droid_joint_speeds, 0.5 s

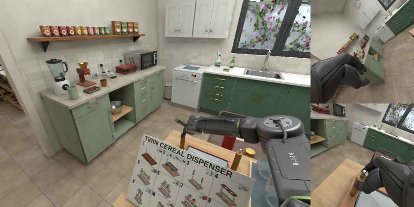R joints 91 62 -117 77 50 -42 110, 621 -481 145, 33 19 -92, 50 -86 0, 11, tips 14 22 104, 14 54 105, 5 38 53, -8 36 47, -18 35 43. L joints 115 73 -93 96 102 -52 -9, 572 329 455, 36 -11 -93, -79 50 -36, 16, tips 13 -25 105, 20 -53 105, 5 -54 106, -8 -34 55, -18 -33 50. Torso joints 853. Base. Head -28 27. Camera 135 -43 672, 79 -41 -46, -47 -88 0

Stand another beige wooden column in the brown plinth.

[0.00, 0.00, 0.00, -0.01, 0.01, 0.00, -0.01, 0.84, -0.004, -0.040, 0.012, -0.005, 0.041, 0.015, 0.000, 0.000, 0.000, 0.000, 0.000, 0.000, 0.000, 0.000, 0.000, 0.00, 0.00, 0.00, 0.00, 0.00, 0.00, 0.00, 0.79, 0.000, 0.000, 0.000, 0.000, 0.000, 0.000, 0.000, 0.000, 0.000, 0.000, 0.000, 0.000, 0.000, 0.000, 0.000, 0.000, 0.000, 0.000, 0.000, 0.00, 0.00]
